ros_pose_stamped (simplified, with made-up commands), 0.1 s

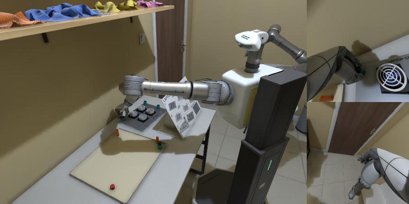R 427 -522 362, 0 0 -100, 100 0 0, 104, tips 9 -10 133, 25 112 135, 7 113 135, -11 113 131. L 613 558 38, -1 0 -100, -64 -76 0, 18, tips 16 -33 134, 25 -68 136, 6 -67 134, -11 -44 67. Base. Camera -539 856 819, 78 -38 -49, -46 -89 -5
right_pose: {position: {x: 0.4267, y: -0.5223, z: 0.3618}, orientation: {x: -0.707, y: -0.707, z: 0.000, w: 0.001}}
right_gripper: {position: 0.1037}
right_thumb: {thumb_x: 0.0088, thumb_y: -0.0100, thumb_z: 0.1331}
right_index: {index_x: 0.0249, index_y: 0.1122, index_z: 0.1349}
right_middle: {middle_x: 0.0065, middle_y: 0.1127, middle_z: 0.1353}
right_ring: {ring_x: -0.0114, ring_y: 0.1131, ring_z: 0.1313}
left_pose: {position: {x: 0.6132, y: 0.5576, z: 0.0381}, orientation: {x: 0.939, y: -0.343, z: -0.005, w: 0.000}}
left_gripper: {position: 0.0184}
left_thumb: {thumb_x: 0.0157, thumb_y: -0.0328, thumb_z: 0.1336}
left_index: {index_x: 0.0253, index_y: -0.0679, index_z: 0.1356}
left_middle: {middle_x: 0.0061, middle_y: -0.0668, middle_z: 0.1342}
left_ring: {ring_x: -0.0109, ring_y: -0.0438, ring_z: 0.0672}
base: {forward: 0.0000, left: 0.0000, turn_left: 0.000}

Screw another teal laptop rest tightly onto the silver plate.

right_pose: {position: {x: 0.4263, y: -0.5217, z: 0.3623}, orientation: {x: -0.707, y: -0.707, z: 0.000, w: 0.001}}
left_pose: {position: {x: 0.6130, y: 0.5582, z: 0.0384}, orientation: {x: 0.890, y: -0.455, z: -0.001, w: 0.000}}
left_gripper: {position: 0.0028}
left_thumb: {thumb_x: 0.0172, thumb_y: -0.0524, thumb_z: 0.1273}
left_index: {index_x: 0.0235, index_y: -0.0549, index_z: 0.1317}
left_middle: {middle_x: 0.0065, middle_y: -0.0588, middle_z: 0.1317}
left_ring: {ring_x: -0.0109, ring_y: -0.0438, ring_z: 0.0642}
base: {forward: 0.0000, left: 0.0001, turn_left: 0.000}
